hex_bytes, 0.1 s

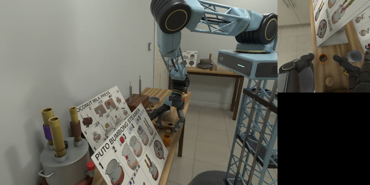R 154 491 822, -31 81 -49, -85 0 52, 60, tips 0 -42 176, 30 125 157, 0 41 178, -30 124 157. Base. Camera 605, 0 34 94, 100 1 0

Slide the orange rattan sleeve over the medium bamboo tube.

7BE7FE8648008008009B0800800800800800800800800800800800800800800800
